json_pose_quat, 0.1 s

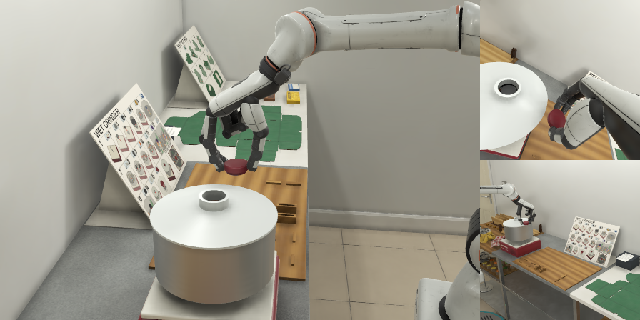R 584 -14 1065, -6 3 -100, 100 4 -5, 42, tips 22 32 177, 34 96 178, 9 96 178, -14 60 79, -31 59 72. Base. Camera 264 991 1541, 27 -87 -41, -95 -30 1
{"arm": {"position": [0.584, -0.014, 1.065], "rotation": [0.030, -0.692, -0.721, 0.010], "gripper": 0.042, "thumb": [0.022, 0.032, 0.177], "index": [0.034, 0.096, 0.178], "middle": [0.009, 0.096, 0.178], "ring": [-0.014, 0.060, 0.079], "little": [-0.031, 0.059, 0.072]}, "base": [0.000, 0.000, 0.000]}

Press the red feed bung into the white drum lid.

{"arm": {"position": [0.581, 0.035, 1.089], "rotation": [0.038, -0.673, -0.739, 0.010], "gripper": 0.028, "thumb": [0.025, 0.069, 0.166], "index": [0.031, 0.077, 0.173], "middle": [0.008, 0.079, 0.172], "ring": [-0.014, 0.061, 0.079]}}
